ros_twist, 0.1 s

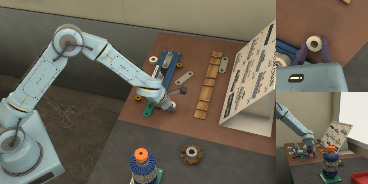R 670 -149 17, 45 -9 -89, -20 -98 0, 38. Base. Camera 245 -832 1056, 26 61 -75, 87 -49 -10

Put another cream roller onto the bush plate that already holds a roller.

twist: {linear: {x: 0.005, y: 0.009, z: 0.034}, angular: {x: 0.00, y: 0.00, z: 0.00}}
gripper: {position: 0.000}
cmd_vel: {linear: {x: 0.000, y: 0.000}, angular: {z: 0.00}}
